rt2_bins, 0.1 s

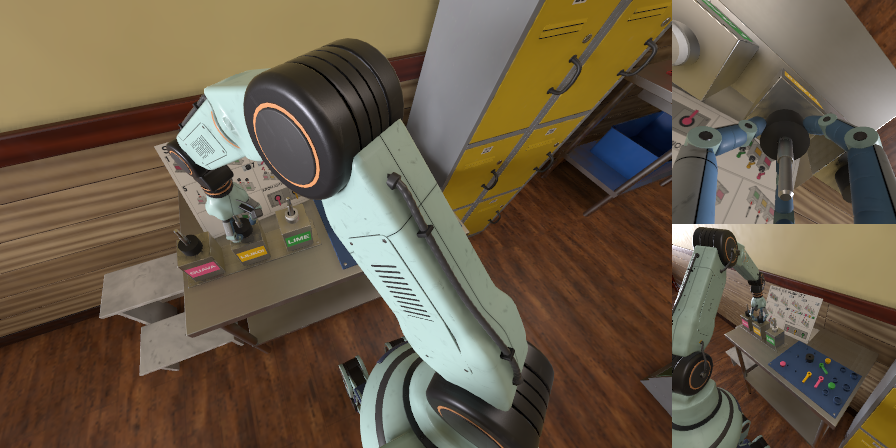R 470 284 136, 1 0 -100, -18 98 0, 43, tips 0 -29 146, 26 15 146, -25 15 146. Base. Head -21 57. Camera 38 184 703, 51 -20 -84, -36 -93 0

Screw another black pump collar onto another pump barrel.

0 128 128 128 128 129 86 205 128 128 128 128 128 128 128 128 128 128 128 128 128 128
